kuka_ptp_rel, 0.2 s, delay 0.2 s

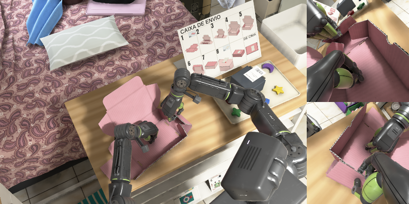R joints 72 27 -59 76 83 -94 -46, 529 -135 74, 0 -31 -95, 0 95 -31, 0, tips 18 35 106, 20 51 107, 6 45 63, -10 43 55, -22 42 51. L joints 62 18 -57 71 85 -73 -48, 534 9 11, 1 -5 -100, -4 100 -5, 0, tips 13 -57 117, 20 -38 119, 5 -39 119, -10 -43 56, -22 -42 51. Torso joints 334. Base. Camera -99 410 1347, 48 -33 -81, -62 -78 -5

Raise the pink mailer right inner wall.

R: PTP_REL {A1 -1.65, A2 1.91, A3 2.84, A4 -0.03, A5 3.17, A6 1.21, A7 -2.38}
